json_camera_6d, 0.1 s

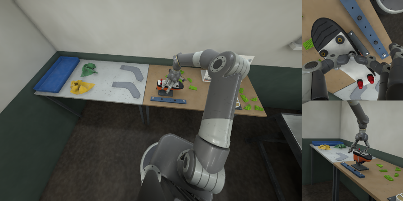R 198 -150 971, 0 50 87, -74 58 -33, 14, tips 0 -21 157, 30 99 175, 0 16 160, -30 94 177. Camera 934, 0 -50 -87
{"arm": {"position": [0.198, -0.150, 0.971], "rotation": [0.667, 0.647, -0.370, -0.745, 0.578, -0.334], "gripper": 0.014, "thumb": [0.000, -0.021, 0.157], "index": [0.030, 0.099, 0.175], "middle": [0.000, 0.016, 0.160], "ring": [-0.030, 0.094, 0.177]}}

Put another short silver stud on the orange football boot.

{"arm": {"position": [0.198, -0.154, 0.965], "rotation": [0.668, 0.646, -0.370, -0.744, 0.578, -0.335], "gripper": 0.026, "thumb": [0.000, -0.029, 0.157], "index": [0.030, 0.106, 0.171], "middle": [0.000, 0.025, 0.160], "ring": [-0.030, 0.103, 0.173]}}
